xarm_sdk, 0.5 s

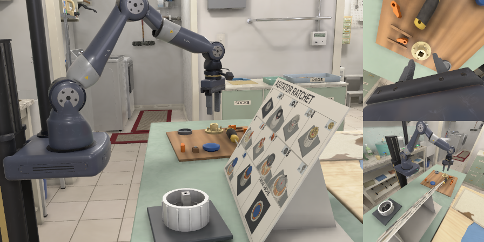R 567 166 979, 0 0 -100, -61 -79 0, 49. Base. Camera 377 -1206 1269, 5 97 -23, 100 -6 -3
arm.set_servo_cartesian([567.1, 165.8, 979.4, -180.0, 0.1, -37.6])
arm.set_gripper_position(375)
base.move(0.0, 0.0, 0.0)

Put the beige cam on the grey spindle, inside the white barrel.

arm.set_servo_cartesian([570.4, 175.6, 946.0, -179.6, 0.3, -37.3])
arm.set_gripper_position(352)
